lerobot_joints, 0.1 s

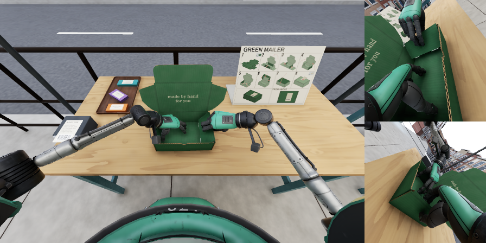R joints 7 35 -14 108 80 -63 -80, 435 -125 60, 34 27 -90, 2 96 29, 24, tips 15 29 123, 24 68 125, 7 67 125, -10 40 64, -22 39 58. L joints 41 41 -63 104 59 -49 -14, 431 40 16, 2 -2 -100, -43 90 -3, 95, tips 15 8 123, 24 -102 125, 6 -101 125, -10 -40 66, -22 -39 59. Torso joints 286. Base. Head 0 49. Camera 110 0 552, 60 0 -80, 0 -100 0
{"right_j1.pos": 6.7, "right_j2.pos": 34.7, "right_j3.pos": -13.6, "right_j4.pos": 107.6, "right_j5.pos": 80.1, "right_j6.pos": -62.9, "right_j7.pos": -79.5, "right_grip.pos": 25, "right_thumb_x.pos": 14.8, "right_thumb_y.pos": 28.6, "right_thumb_z.pos": 123.3, "right_index_x.pos": 23.5, "right_index_y.pos": 68.2, "right_index_z.pos": 125.0, "right_middle_x.pos": 6.5, "right_middle_y.pos": 66.7, "right_middle_z.pos": 124.6, "right_ring_x.pos": -9.6, "right_ring_y.pos": 40.0, "right_ring_z.pos": 64.4, "right_little_x.pos": -21.6, "right_little_y.pos": 39.2, "right_little_z.pos": 58.3, "left_j1.pos": 41.4, "left_j2.pos": 41.5, "left_j3.pos": -63.3, "left_j4.pos": 103.5, "left_j5.pos": 59.1, "left_j6.pos": -48.8, "left_j7.pos": -14.1, "left_grip.pos": 99, "left_thumb_x.pos": 14.9, "left_thumb_y.pos": 8.2, "left_thumb_z.pos": 123.4, "left_index_x.pos": 23.6, "left_index_y.pos": -102.4, "left_index_z.pos": 125.3, "left_middle_x.pos": 6.5, "left_middle_y.pos": -101.2, "left_middle_z.pos": 125.5, "left_ring_x.pos": -10.0, "left_ring_y.pos": -40.3, "left_ring_z.pos": 66.2, "left_little_x.pos": -21.6, "left_little_y.pos": -38.8, "left_little_z.pos": 59.3, "t1.pos": 286.2, "forward.pos": 0.0, "left.pos": 0.0, "turn_left.pos": 0.0, "pan.pos": -0.1, "tilt.pos": 48.6}

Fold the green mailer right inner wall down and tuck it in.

{"right_j1.pos": 6.5, "right_j2.pos": 34.7, "right_j3.pos": -13.4, "right_j4.pos": 106.7, "right_j5.pos": 80.6, "right_j6.pos": -62.9, "right_j7.pos": -80.7, "right_grip.pos": 6, "right_thumb_x.pos": 15.2, "right_thumb_y.pos": 31.2, "right_thumb_z.pos": 122.8, "right_index_x.pos": 23.5, "right_index_y.pos": 61.2, "right_index_z.pos": 124.0, "right_middle_x.pos": 6.5, "right_middle_y.pos": 61.7, "right_middle_z.pos": 123.6, "right_ring_x.pos": -9.7, "right_ring_y.pos": 41.0, "right_ring_z.pos": 62.4, "right_little_x.pos": -21.5, "right_little_y.pos": 39.1, "right_little_z.pos": 57.2, "left_j1.pos": 41.1, "left_j2.pos": 41.0, "left_j3.pos": -63.9, "left_j4.pos": 102.0, "left_j5.pos": 59.2, "left_j6.pos": -48.5, "left_j7.pos": -14.8, "left_grip.pos": 95, "left_thumb_x.pos": 15.6, "left_thumb_y.pos": 4.4, "left_thumb_z.pos": 124.3, "left_index_x.pos": 23.7, "left_index_y.pos": -102.4, "left_index_z.pos": 125.4, "left_middle_x.pos": 6.4, "left_middle_y.pos": -101.0, "left_middle_z.pos": 126.5, "left_ring_x.pos": -10.1, "left_ring_y.pos": -40.4, "left_ring_z.pos": 65.6, "left_little_x.pos": -21.3, "left_little_y.pos": -38.9, "left_little_z.pos": 58.7, "t1.pos": 285.6, "forward.pos": 0.0, "left.pos": -0.1, "turn_left.pos": 0.0, "pan.pos": -0.2, "tilt.pos": 48.6}
